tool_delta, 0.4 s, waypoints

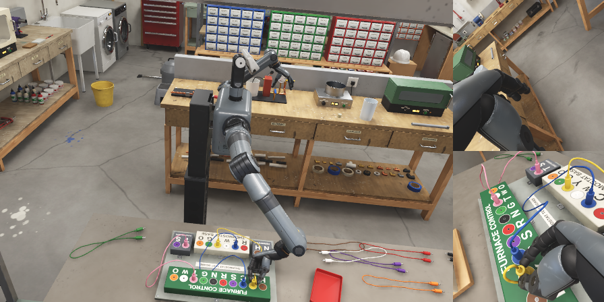R 196 1110 870, -29 67 -69, -71 32 62, 1, tips 15 35 123, 25 60 125, 6 43 69, -13 41 61. L 425 826 2149, 0 100 0, -100 0 8, 96, tips 17 13 122, 29 -106 123, 6 -107 125, -18 -107 121. Base. Camera 1185, 4 53 85, 100 -8 0

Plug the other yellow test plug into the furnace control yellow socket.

R500500501500500500508t502494500i500504500m500500505r500500505 L501500500 B500500500
